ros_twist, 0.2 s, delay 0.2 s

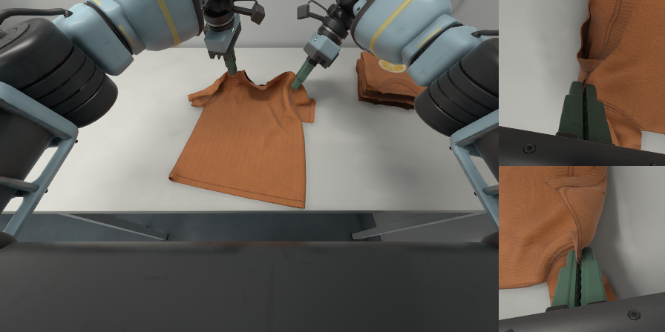R 666 -135 865, -22 47 -85, 96 -5 -27, 2. L 709 50 886, 19 -11 -98, -93 30 -22, 2. Base. Head 0 60. Camera 216 0 1171, 50 0 -87, 0 -100 0

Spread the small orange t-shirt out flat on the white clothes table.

right_twist: {linear: {x: 0.009, y: -0.002, z: 0.045}, angular: {x: -0.17, y: -0.28, z: -0.12}}
right_gripper: {position: 0.000}
left_twist: {linear: {x: 0.042, y: 0.000, z: 0.051}, angular: {x: -0.20, y: 0.01, z: -0.01}}
left_gripper: {position: 0.000}
cmd_vel: {linear: {x: 0.000, y: 0.000}, angular: {z: 0.00}}
head: {pan: 0.00, tilt: 0.00}
